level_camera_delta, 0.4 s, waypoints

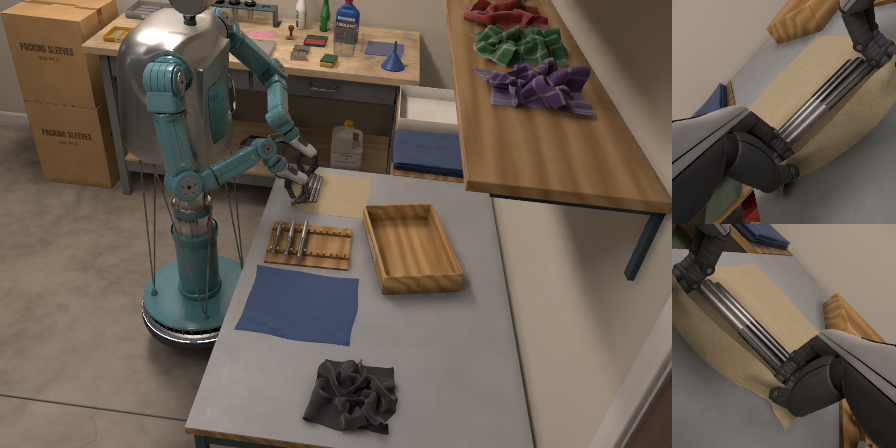R -62 1146 1678, 2 100 0, 100 -2 -6, 0, tips 16 41 123, 22 54 124, 5 53 123. L -39 1145 1849, 1 100 0, -98 1 20, 0, tips 15 -39 123, 21 -54 125, 4 -53 124. Base. Camera 1960, 4 59 80, 100 -6 0

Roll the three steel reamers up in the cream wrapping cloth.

R504492500t501509497i499493497m500498500 L504492500t501487495i500508496m500504498 B500499500
